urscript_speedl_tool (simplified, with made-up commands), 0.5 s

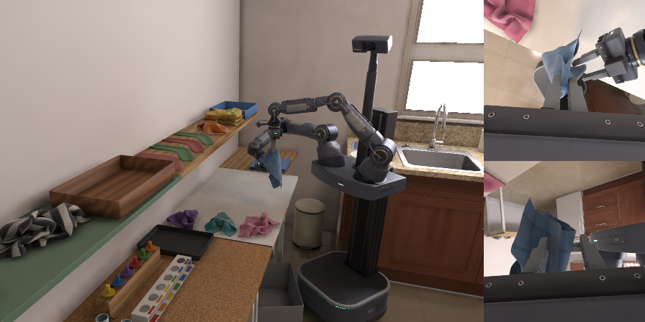R 215 737 1906, 61 47 -64, 72 -1 69, 44. L 179 578 1850, 0 100 0, -7 0 100, 10. Base. Camera 1670, 0 33 94, 100 -1 0

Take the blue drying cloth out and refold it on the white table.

right: speedl(in_tool([0.000, -0.001, 0.000, 0.00, 0.00, 0.00]), a=5)
right: rq_move(179)
left: speedl(in_tool([0.000, 0.000, 0.000, 0.00, 0.00, 0.00]), a=5)
left: rq_move(244)
set_base([0.000, 0.000, 0.000])
